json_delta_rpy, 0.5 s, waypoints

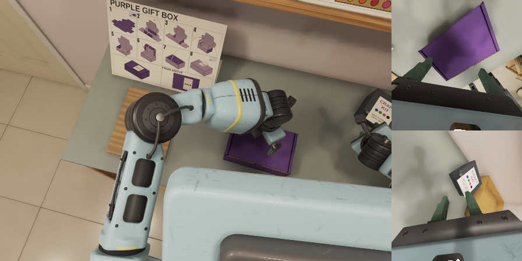R 643 -330 139, 65 -29 -70, 54 -47 70, 40. L 515 19 166, -1 -7 -100, -73 -68 5, 110. Base. Camera 214 151 977, 31 8 -95, 27 -96 0

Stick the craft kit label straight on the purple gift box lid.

{"right": {"position": {"x": 26.6, "y": -44.8, "z": -11.7}, "rotation": {"roll": -17.3, "pitch": -10.3, "yaw": 9.6}}, "left": {"position": {"x": 26.4, "y": 28.3, "z": 16.0}, "rotation": {"roll": 0.9, "pitch": 1.9, "yaw": 34.9}}}
